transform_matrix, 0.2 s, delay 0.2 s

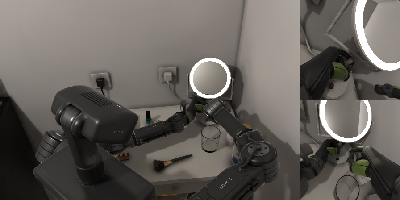R 637 40 896, 7 31 -95, 99 8 10, 0, tips 33 78 94, 29 110 121, 5 40 64, -10 37 58, -22 37 55. L 758 106 851, 76 -63 -15, -64 -77 0, 0, tips 22 -53 115, 25 -63 123, 5 -37 84, -10 -40 66, -21 -39 60. Camera -197 -438 1774, 55 55 -63, 66 -75 -7
right matrix: -0.112 0.991 0.074 0.637 0.947 0.084 0.310 0.040 0.301 0.104 -0.948 0.896; gripper: 0.000; thumb: 0.033 0.078 0.094; index: 0.029 0.110 0.121; middle: 0.005 0.040 0.064; ring: -0.010 0.037 0.058; little: -0.022 0.037 0.055
left matrix: 0.114 -0.639 0.761 0.758 -0.091 -0.769 -0.632 0.106 0.989 0.003 -0.146 0.851; gripper: 0.000; thumb: 0.022 -0.053 0.115; index: 0.025 -0.063 0.123; middle: 0.005 -0.037 0.084; ring: -0.010 -0.040 0.066; little: -0.021 -0.039 0.060

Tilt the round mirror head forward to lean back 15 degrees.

right matrix: -0.159 0.958 0.240 0.623 0.893 0.036 0.448 0.071 0.421 0.286 -0.861 0.930
left matrix: 0.106 -0.638 0.763 0.757 -0.086 -0.770 -0.632 0.106 0.991 0.001 -0.137 0.852; thumb: 0.024 -0.076 0.097; index: 0.022 -0.048 0.117; middle: 0.005 -0.039 0.088; ring: -0.010 -0.040 0.065; little: -0.021 -0.039 0.059
